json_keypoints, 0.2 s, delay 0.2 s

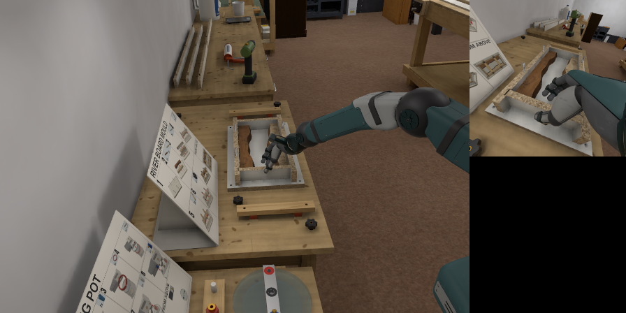R 700 467 34, -2 51 -86, 100 -3 -4, 37, tips 15 21 125, 24 73 125, 6 73 125. Base. Camera -314 537 732, 84 3 -54, -1 -100 -7
{"arm": {"points": [702.0, 405.3, 137.0, 671.3, 467.6, 35.1, 728.3, 465.7, 32.7], "thumb": [14.9, 20.8, 124.6], "index": [24.1, 72.9, 125.1], "middle": [6.1, 72.9, 125.5]}, "base": [0.0, 0.0, 0.000]}

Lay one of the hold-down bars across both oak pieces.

{"arm": {"points": [652.0, 395.7, 159.4, 618.8, 462.8, 60.1, 683.6, 460.7, 58.3], "thumb": [15.0, 16.8, 124.5], "index": [24.1, 76.4, 125.1], "middle": [6.1, 77.0, 125.4]}}
